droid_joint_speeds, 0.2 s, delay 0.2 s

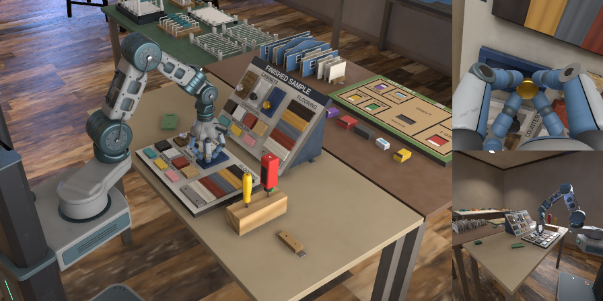R joints -19 32 23 117 0 39 -154, 554 -26 54, 0 0 -100, -78 63 0, 24, tips 0 -22 156, 21 0 156, 0 22 156, -22 0 156. Torso joints 575. Base. Camera -487 -1103 1137, 59 56 -58, 68 -73 -1

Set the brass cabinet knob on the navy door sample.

[-0.21, 0.28, 0.06, -0.10, -0.01, 0.04, 2.14, 0.94, 0.000, -0.003, 0.009, 0.002, -0.005, 0.003, -0.005, -0.004, 0.004, -0.002, -0.005, 0.005, 0.000, 0.000, 0.000, 0.00]
